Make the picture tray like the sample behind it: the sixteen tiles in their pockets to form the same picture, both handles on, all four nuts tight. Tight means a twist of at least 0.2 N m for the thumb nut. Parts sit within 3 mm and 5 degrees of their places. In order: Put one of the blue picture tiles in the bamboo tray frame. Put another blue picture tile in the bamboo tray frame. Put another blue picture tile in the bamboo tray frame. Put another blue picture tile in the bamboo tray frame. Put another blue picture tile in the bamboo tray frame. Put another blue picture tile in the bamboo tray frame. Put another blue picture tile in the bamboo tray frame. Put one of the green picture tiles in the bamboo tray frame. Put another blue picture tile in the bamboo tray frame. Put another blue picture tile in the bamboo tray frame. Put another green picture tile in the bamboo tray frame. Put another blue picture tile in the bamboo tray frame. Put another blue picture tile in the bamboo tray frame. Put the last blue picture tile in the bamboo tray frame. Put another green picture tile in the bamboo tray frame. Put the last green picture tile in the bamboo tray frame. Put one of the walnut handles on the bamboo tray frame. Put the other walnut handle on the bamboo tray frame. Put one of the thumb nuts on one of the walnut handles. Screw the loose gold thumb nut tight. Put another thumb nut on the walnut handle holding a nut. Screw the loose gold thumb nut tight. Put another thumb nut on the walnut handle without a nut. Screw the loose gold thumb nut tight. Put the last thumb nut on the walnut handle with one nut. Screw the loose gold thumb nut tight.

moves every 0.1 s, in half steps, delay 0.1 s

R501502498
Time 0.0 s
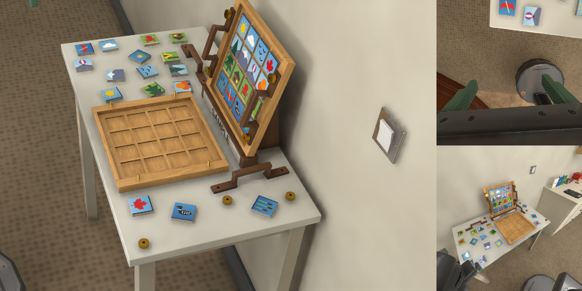C543 R378746660500600500553500415110e339654583

B503499500
B513495500
B525490500
B536486500
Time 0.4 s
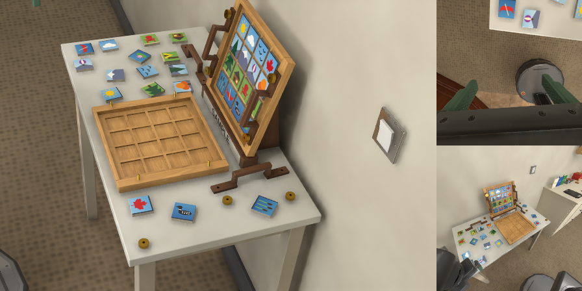C543 R382746661500600500553500415110e342654584

R503504499 B545483500
B552480500
B556479500
B557478500
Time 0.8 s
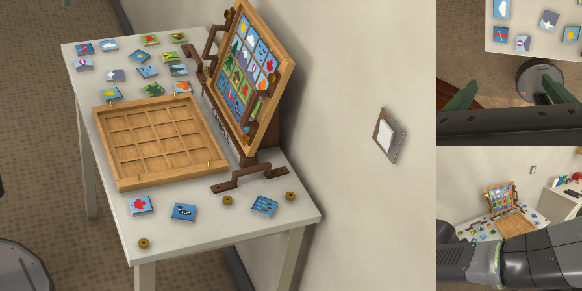C543 R404746665500600500553500415110e362654588

B555479499
B551481499
B544484500
B534487500
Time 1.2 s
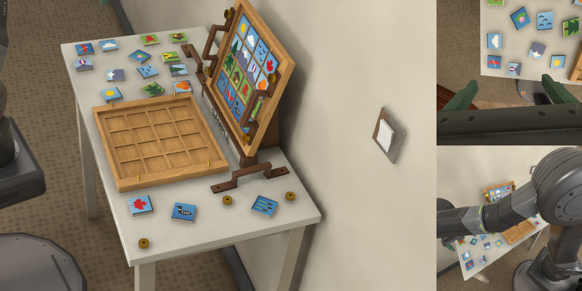C543 R430746670500600500553500415110e387654593

B523491500
B511495500
hold
hold
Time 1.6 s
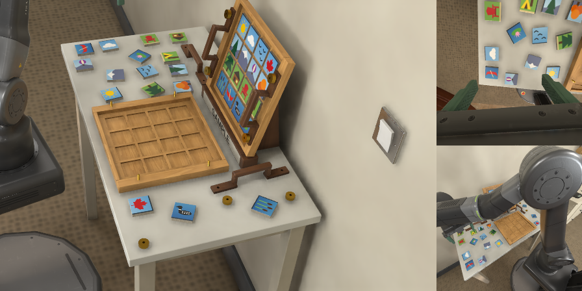C543 R439746672500600500553500415110e399654595

hold
hold
hold
R501514489
R502528477500500500460
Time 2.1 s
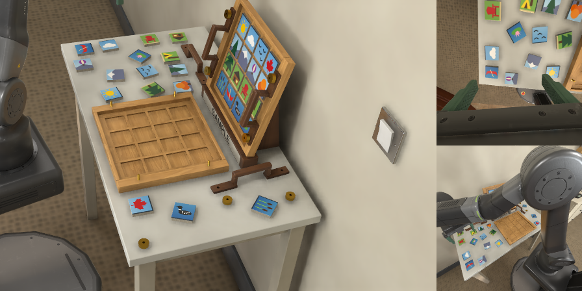C543 R438746672500600500553500415110e399654595

R504548460500500500460
R503564446500502500460
R505574438
R506576432500504500500
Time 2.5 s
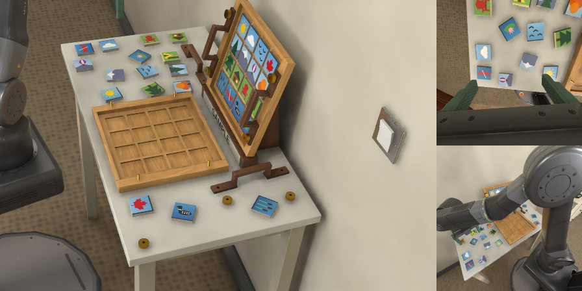C543 R439755664500600500552500415109e399653593

R507576428500504500479
R506574426500504500500
R506572421500504500500
R507568419500504500500
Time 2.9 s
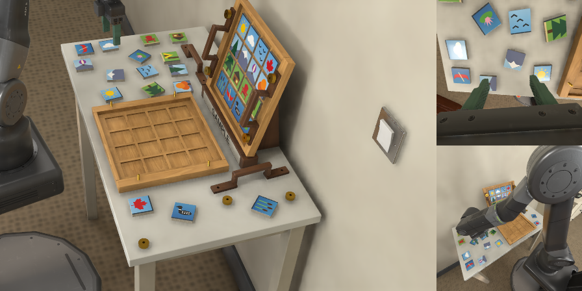C543 R441772648500600500550500413066e401653591

R507564419500504500500
R506564421500504500500
R507560430500504500500
R506556445498504499500
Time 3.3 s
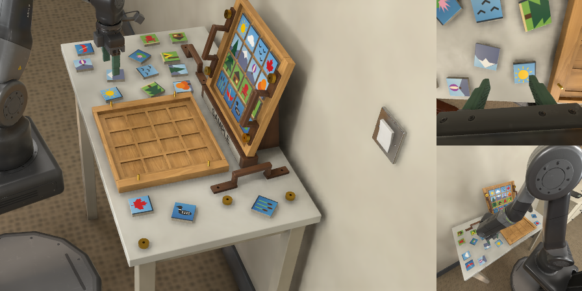C543 R442786631499600500547501412066e405653590

R502546468
R501534489
R501518498
R498508499
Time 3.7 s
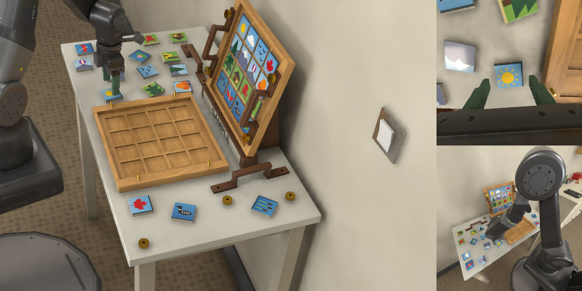C543 R443795623500600500546500411066e410656594

R498504499
hold
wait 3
R501506498
hold
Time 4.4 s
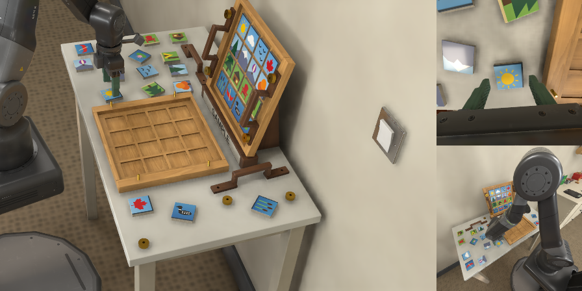C543 R443796623500600500546500411066e410656594

R498506499
hold
hold
R499522497503498499500
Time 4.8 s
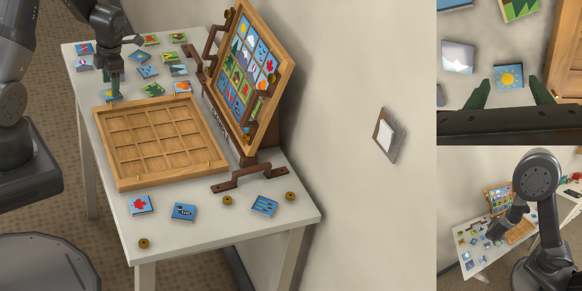C543 R443796623500600500546500411066e410657595

R499538497503496499500
R500532500
R500518500
hold
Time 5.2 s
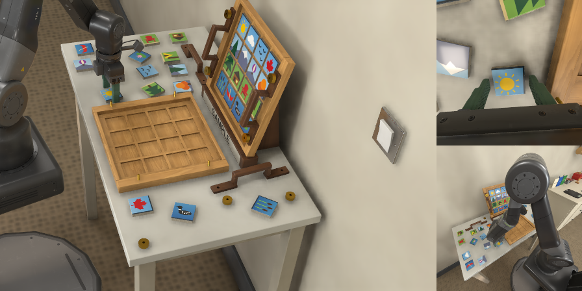C543 R443802623500600501547501412066e412659599

hold
R500504500500500500477
hold
hold
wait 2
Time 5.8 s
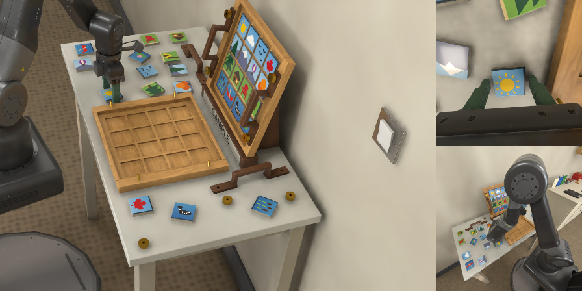C543 R443802623500600501547500412055e412660599

hold
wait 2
R499490497
R504476495500498500500
R525464490500488500500
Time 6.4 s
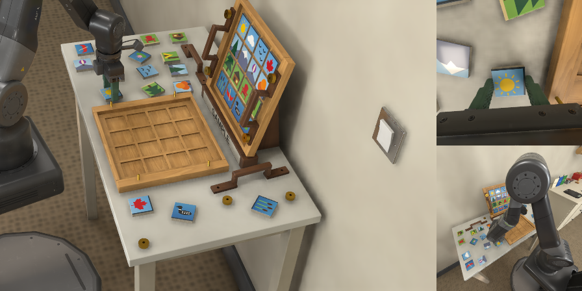C543 R443800623500600500547500412053e412659598

R546458482500476500500
R566466469501458498500
R577480459501442498500
R582492457501436498500
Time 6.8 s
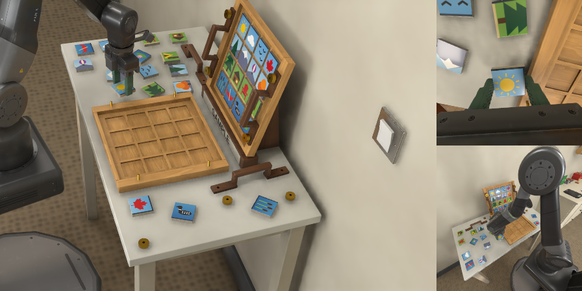C543 R454792618500600501568501427053e414655589

R584498458502434496500
R589502462502432496500
R590504469502432496500
R592508479500432496500
